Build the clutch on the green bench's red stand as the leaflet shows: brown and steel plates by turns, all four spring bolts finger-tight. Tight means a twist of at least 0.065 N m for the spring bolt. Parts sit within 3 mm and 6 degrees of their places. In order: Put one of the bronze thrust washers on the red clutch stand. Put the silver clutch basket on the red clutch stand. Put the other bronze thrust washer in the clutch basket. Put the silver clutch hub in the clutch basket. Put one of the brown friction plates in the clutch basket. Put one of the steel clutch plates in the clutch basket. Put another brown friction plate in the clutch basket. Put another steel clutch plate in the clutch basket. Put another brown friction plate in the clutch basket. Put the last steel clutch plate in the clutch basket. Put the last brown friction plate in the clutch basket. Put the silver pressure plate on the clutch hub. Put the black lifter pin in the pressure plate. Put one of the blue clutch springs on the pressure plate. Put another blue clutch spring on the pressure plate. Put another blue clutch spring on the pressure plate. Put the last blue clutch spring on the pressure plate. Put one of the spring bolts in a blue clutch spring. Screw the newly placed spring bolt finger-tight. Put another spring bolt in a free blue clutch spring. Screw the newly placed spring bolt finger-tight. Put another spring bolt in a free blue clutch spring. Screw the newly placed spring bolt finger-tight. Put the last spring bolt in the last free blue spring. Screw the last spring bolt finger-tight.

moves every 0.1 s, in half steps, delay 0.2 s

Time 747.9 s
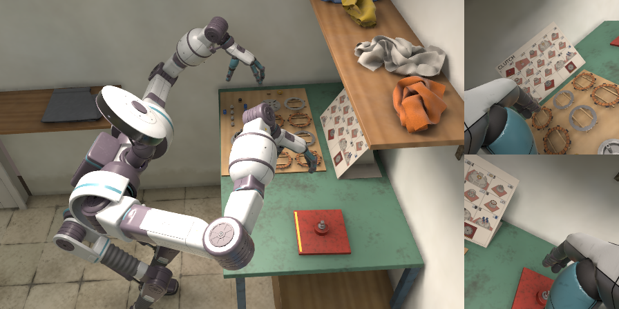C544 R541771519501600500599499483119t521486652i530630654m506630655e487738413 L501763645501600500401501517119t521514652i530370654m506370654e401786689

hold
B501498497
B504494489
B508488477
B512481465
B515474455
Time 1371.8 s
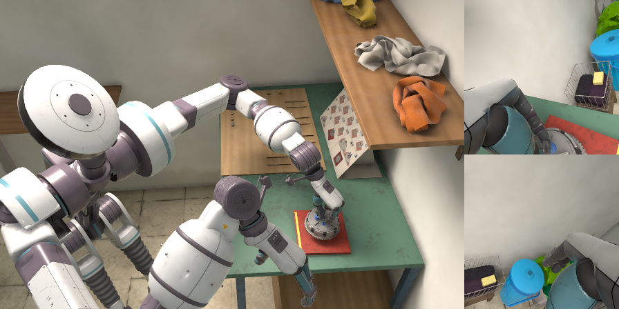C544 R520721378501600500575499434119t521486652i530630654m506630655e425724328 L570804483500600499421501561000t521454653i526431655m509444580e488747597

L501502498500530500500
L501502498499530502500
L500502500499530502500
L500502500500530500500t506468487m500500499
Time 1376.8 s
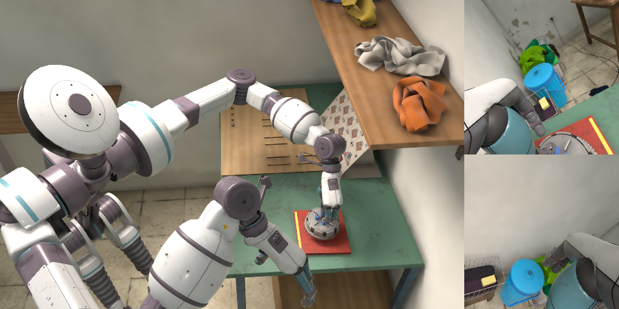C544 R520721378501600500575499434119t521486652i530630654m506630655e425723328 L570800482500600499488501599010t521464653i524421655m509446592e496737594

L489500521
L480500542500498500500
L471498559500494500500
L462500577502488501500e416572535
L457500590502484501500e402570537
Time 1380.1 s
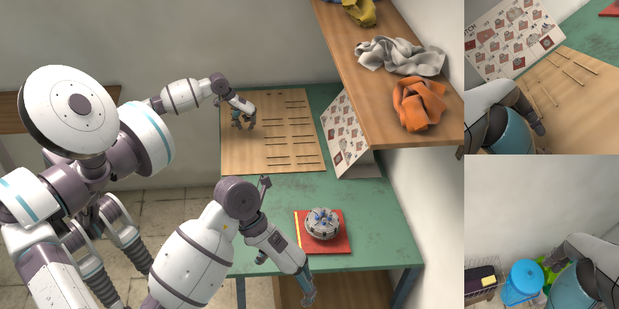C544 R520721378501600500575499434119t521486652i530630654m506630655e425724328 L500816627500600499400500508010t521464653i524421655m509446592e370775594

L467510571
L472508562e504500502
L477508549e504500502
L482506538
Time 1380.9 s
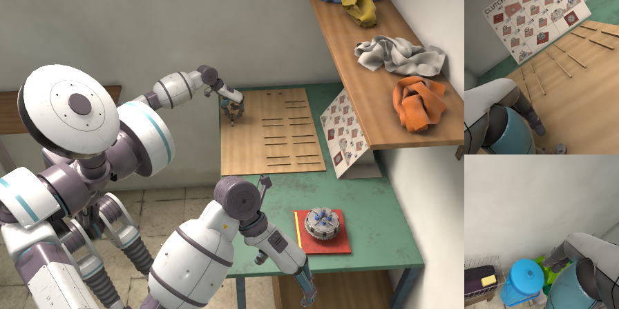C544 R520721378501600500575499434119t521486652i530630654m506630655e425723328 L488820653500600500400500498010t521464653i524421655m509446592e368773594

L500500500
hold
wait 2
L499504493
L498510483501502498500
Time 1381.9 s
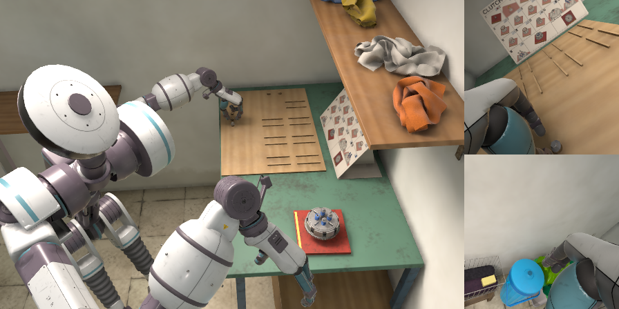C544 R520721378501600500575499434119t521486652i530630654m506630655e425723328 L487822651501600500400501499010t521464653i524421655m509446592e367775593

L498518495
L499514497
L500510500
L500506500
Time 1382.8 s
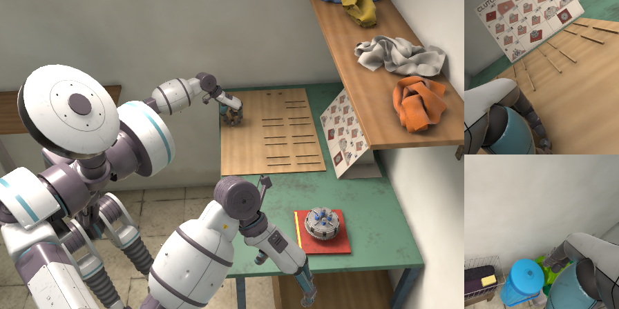C544 R520721378501600500575499434119t521486652i530630654m506630655e425723328 L487827649501600499400501500010t521464653i524421655m509446592e366777591

Lt500496500i500504500
Lt500496500i501504500
hold
Lt500499500i500499500
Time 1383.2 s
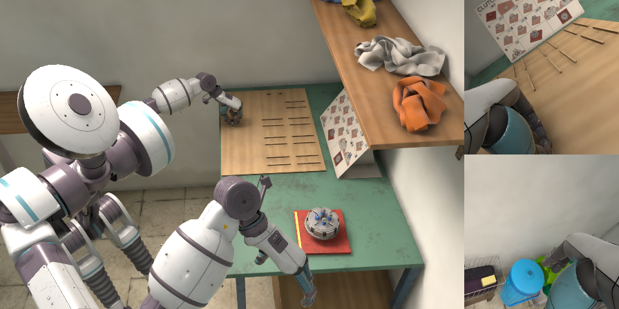C544 R520721378501600500575499434119t521486652i530630654m506630655e425723328 L487827649501600499400501500002t522458653i524426655m509446592e366777591

Lt500498499i500502499
Lt500496498i500505498m500500497
Lm500501496
hold
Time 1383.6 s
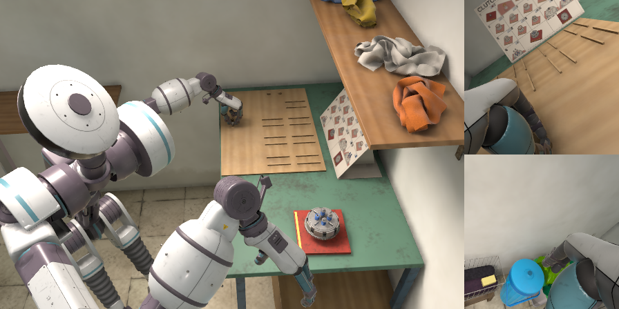C544 R520721378501600500575499434119t521486652i530630654m506630655e425723328 L487827649501600499400501500000t522457653i524427654m509446592e366777591

Lt501496499m500500496
L500498500t501495499i501505499m500500496
L500496500t501494499m500500496
L500488500t501493498i501506498m500500496
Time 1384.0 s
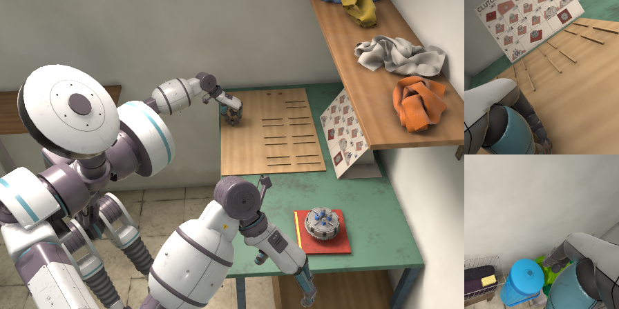C544 R520721378501600500575499434119t521486652i530630654m506630655e425723328 L487827649501600499400501500000t522456652i524428654m509446587e366777591

L500480500i501507498m500500496
L500464500m500500496
L500448500m500499497
L502452501m500499498
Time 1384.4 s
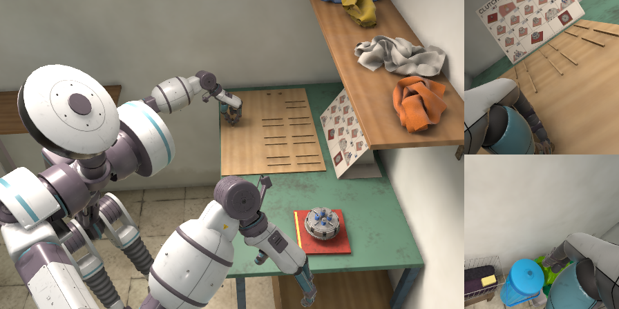C544 R520721378501600500575499434119t521486652i530630654m506630655e425723328 L487824649501600499400501500000t522455652i524429654m509446582e366776591

L500474500
L500494500m500499499
hold
hold
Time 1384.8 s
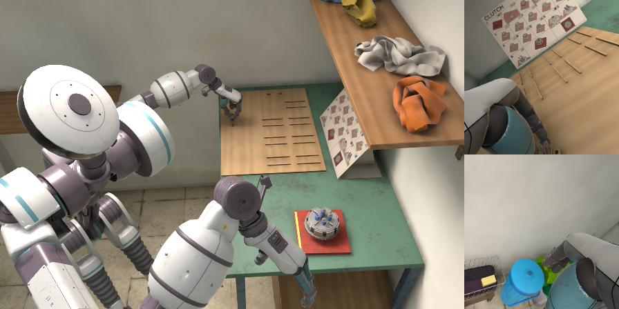C544 R520721378501600500575499434119t521486652i530630654m506630655e425723328 L487816649501600500400501500000t522455652i525429654m509445580e365772593

L506500489
L510496476
L520494458
L527492444
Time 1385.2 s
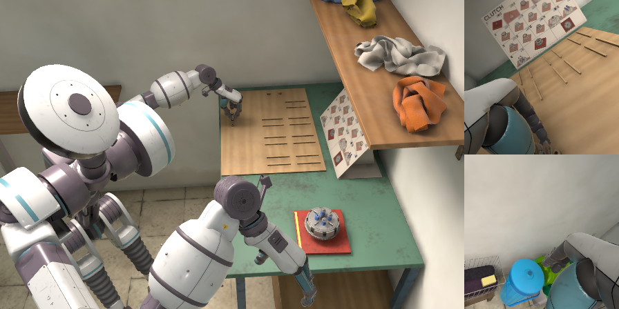C544 R520721378501600500575499434119t521486652i530630654m506630655e425723328 L488816647501600499400501500000t522455652i525429654m509444579e365772593

L537488425501500498500e502514492
L545486411e505518491
L549486402e508520493
L550486400500498500500
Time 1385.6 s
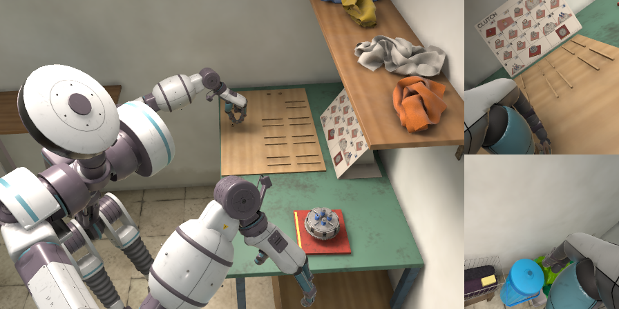C544 R520721378501600500575499434119t521486652i530630654m506630655e425723328 L494814635501600500400501500000t522455652i525429654m509444579e365774592

L549484399
L549484399501500498500
L548484401
L550486400499500497500e537524503
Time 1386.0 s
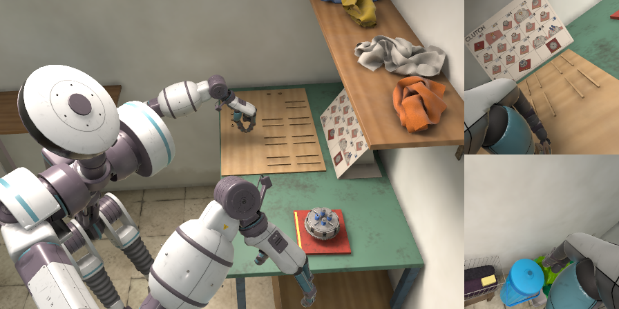C544 R520721378501600500575499434119t521486652i530630654m506630655e425723328 L503811614501600500400501499000t522455652i525429654m509444579e368777592

L550484400499498497500e544528503
L550486400e550530504
L549484399
L549486399501500498500
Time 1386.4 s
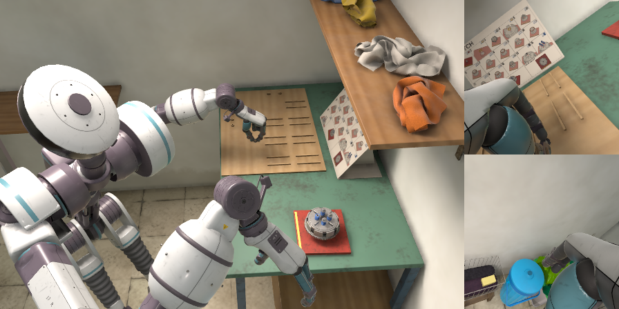C544 R520721378501600500575499434119t521486652i530630654m506630655e425723328 L513808594503600501400503498000t522455652i525429654m509444579e374781592

L549484397
L549484397501498498500
L550484400
L550486400
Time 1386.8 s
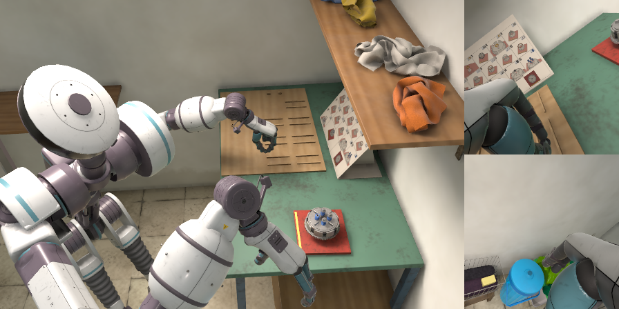C544 R520721378501600500575499434119t521486652i530630654m506630655e425723328 L523805573504600501400504498000t522455652i525429654m509444579e387786594

L549486399501500498500
L549484399
L549484399
L549484397499500497500
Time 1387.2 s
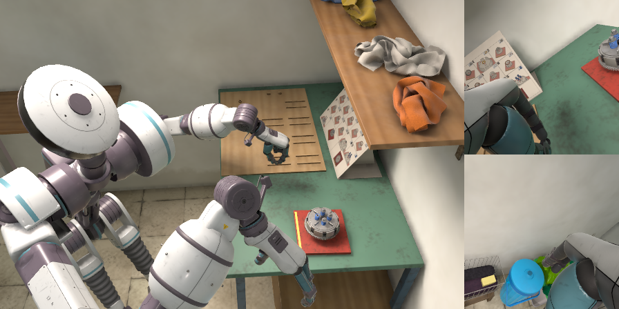C544 R520721378501600500575499434119t521486652i530630654m506630655e425723328 L533802553505600502400505497000t522455652i525429654m509444579e405790596

L549484397
L549484399501498498500
L550484400
L551486398
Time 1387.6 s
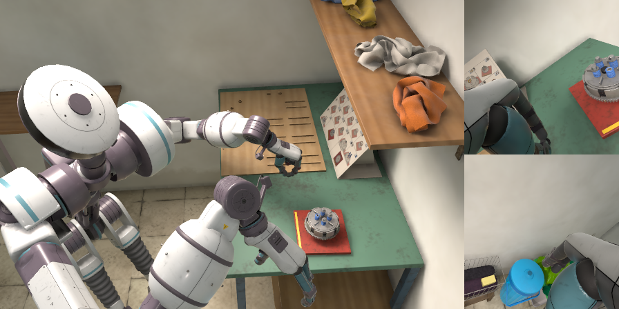C544 R520721378501600500575499434119t521486652i530630654m506630655e425723328 L543798532506600502400506496000t522455652i525429654m509444579e428793595

L549486397499500497500
L548490401
L544492408e608474471
L540496415501500498500
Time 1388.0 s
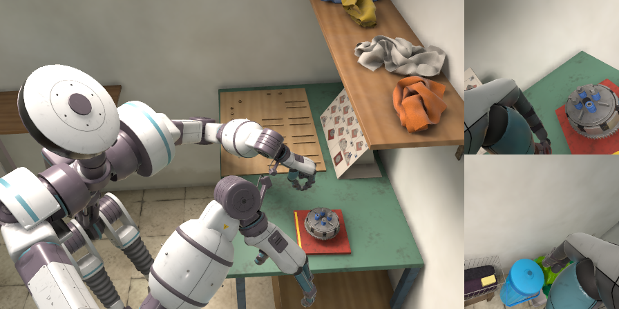C544 R520721378501600500575499434119t521486652i530630654m506630655e425723328 L553796511506600503400507495000t522455652i525429654m509444579e454791591

L535502426
L529506436
L522512453
L515518467
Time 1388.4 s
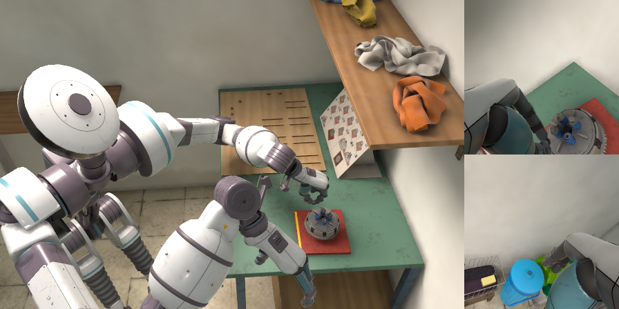C544 R520721378501600500575499434119t521486652i530630654m506630655e425723328 L561796495507600504400507495000t522455652i525429654m509444579e474785585

L508520481
L504516493
L500508500
hold
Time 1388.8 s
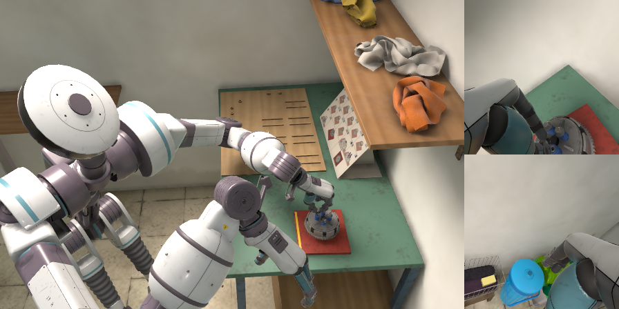C544 R520721378501600500575499434119t521486652i530630654m506630655e425723328 L564799489507600504400507495000t522455652i525429654m509444579e481785581

L500500500t502494499m500500499
hold
hold
hold
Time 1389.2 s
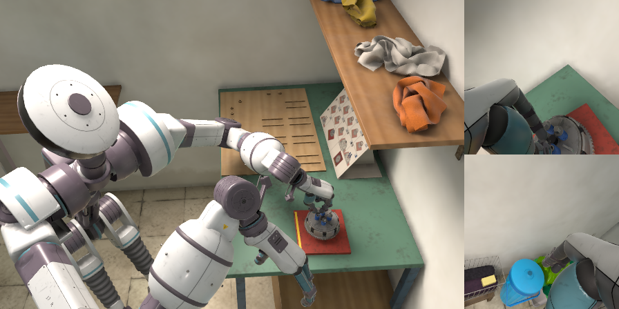C544 R520721378501600500575499434119t521486652i530630654m506630655e425723328 L564800489507600504400507495000t522455652i525429654m509444579e480786581

hold
L499504502496502500500
L498508504493506501500
L499508506
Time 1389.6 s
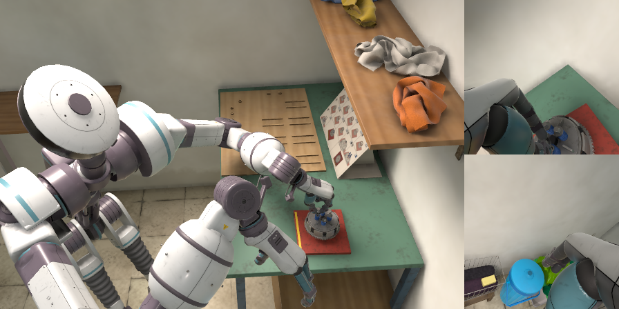C544 R520721378501600500575499434119t521486652i530630654m506630655e425723328 L564800489507600503400507495000t522455653i525429654m509444578e480786581

L500506504
L500506500
L499508497
L500508500
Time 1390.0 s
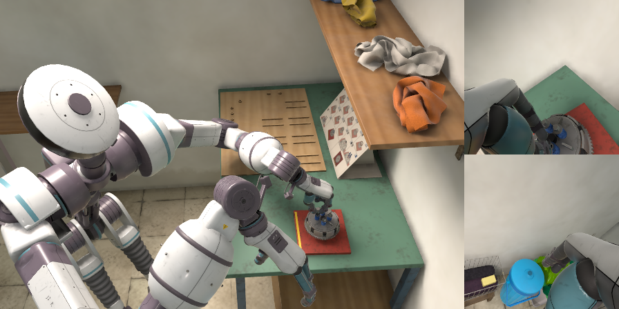C544 R520721378501600500575499434119t521486652i530630654m506630655e425723328 L564801489507600500400507498000t522455653i525429654m509444578e477787582

L500508500
L500506500
L500506500
hold
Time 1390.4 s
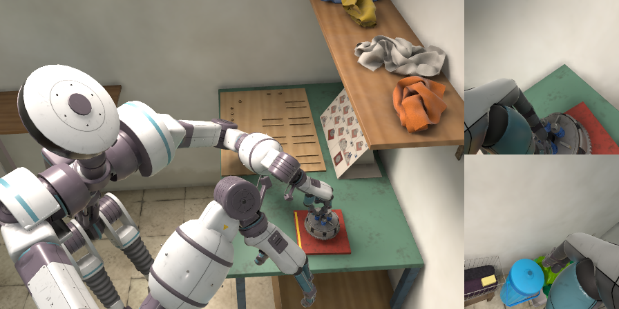C544 R520721378501600500575499434119t521486652i530630654m506630655e425723328 L564803489507600500400507498000t522455653i524429654m509444578e476788582

hold
L500500500
hold
hold
hold
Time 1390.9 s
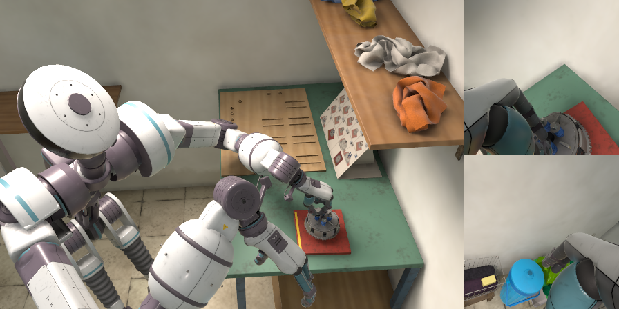C544 R520721378501600500575499434119t521486652i530630654m506630655e425723328 L564803489507600500400507498000t522455653i524429654m509444578e476788582

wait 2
Lt501496499i501504499
Lt500499500i500501500
Lt500501500i500499500
hold
Lt500501500i500499500
Lt500502500i500499500
Lt500504500i499496500
Lt500505500
Lm500500502
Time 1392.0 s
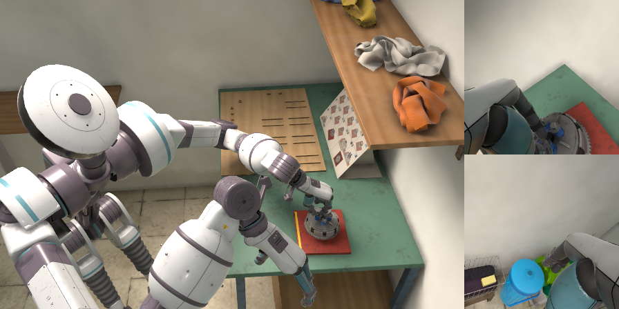C544 R520721378501600500575499434119t521486652i530630654m506630655e425723328 L564803489507600500400507498001t522457653i524427655m509444578e476788582

Lm500501506
L500500500499506502500i500499500m500501505
L502500501500520504500t500501500i500499500m500501508
L504500502498532508500m499499505
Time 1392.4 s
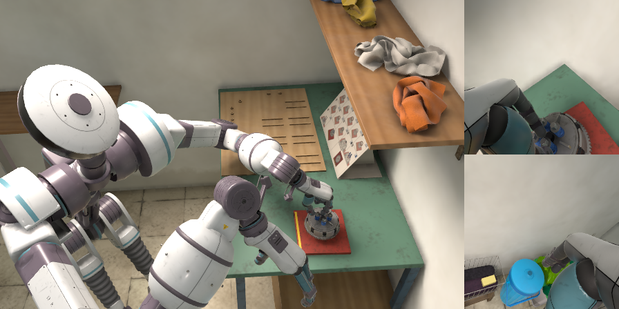C544 R520721378501600500575499434119t521486652i530630654m506630655e425723328 L564803489507600500400507498007t522461653i524423655m509445581e476788582

L504498502498538508500m499499505
L504498502498530508500m500500503
L502498501500516504500m500500503
hold
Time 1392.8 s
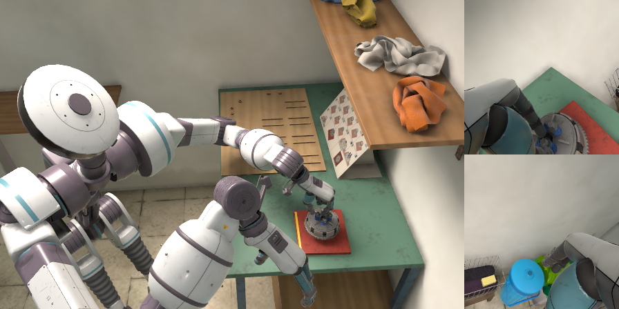C544 R520721378501600500575499434119t521486652i530630654m506630655e425723328 L564803489502600499401503516008t522462653i524422655m508445588e475785585

L500500500m500500502
hold
Lm500501502
hold
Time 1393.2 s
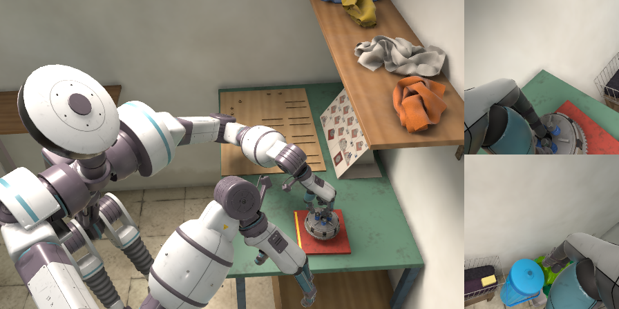C544 R520721378501600500575499434119t521486652i530630654m506630655e425723328 L564803489500600499403501523008t522462653i524422655m509445591e475784586

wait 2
Lt499497500i500504500
hold
Li500504500
Lt500497500i500504500
Li500504500
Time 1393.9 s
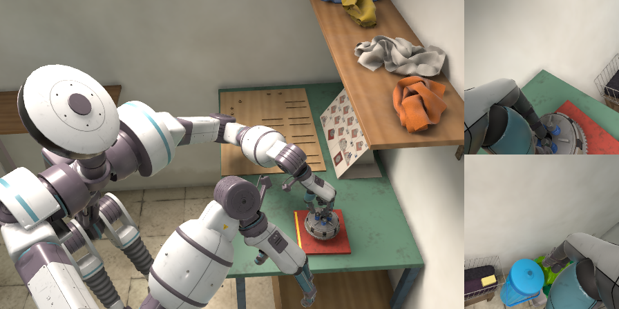C544 R520721378501600500575499434119t521486652i530630654m506630655e425723328 L564803489500600499403501523004t521460653i524425655m509446593e475784586

Lt500497500i500505500
Lt500497501i500499500
Lt500501500i500502499
Lt501498499i501505498m500500499
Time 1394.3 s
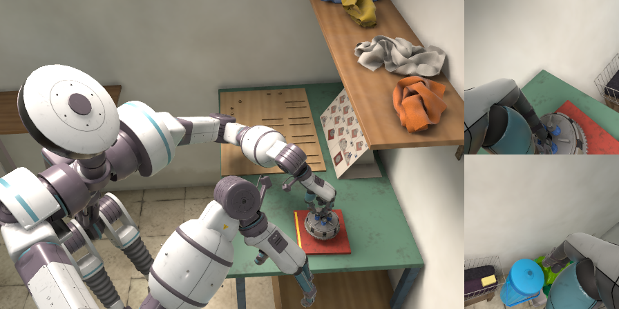C544 R520721378501600500575499434119t521486652i530630654m506630655e425723328 L564803489501600499403501523000t521457653i524428655m508446593e475784586

Lt501495498i502509498m500500496
Lt501493498
Li501509497m500500496
Lt501492498i501510497m500500496
Lm500500496
